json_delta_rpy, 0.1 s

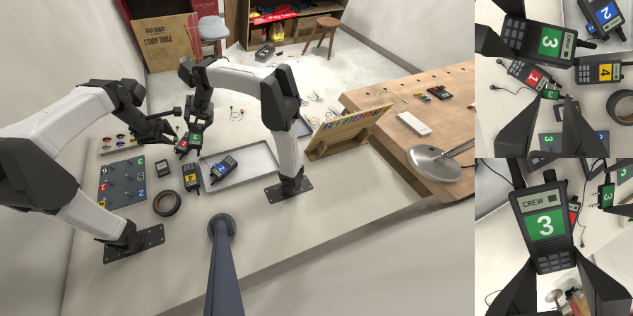R 391 -12 927, 22 30 -93, 24 90 35, 59. L 346 81 947, 4 -26 -96, -95 30 -12, 35. Camera -95 -22 1430, 49 -17 -85, -33 -94 0

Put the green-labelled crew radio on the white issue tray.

{"right": {"grip": 0.66}, "left": {"position": {"x": 0.4, "y": -2.4, "z": -2.3}, "rotation": {"roll": -0.4, "pitch": -0.5, "yaw": 0.3}, "grip": 0.34}}
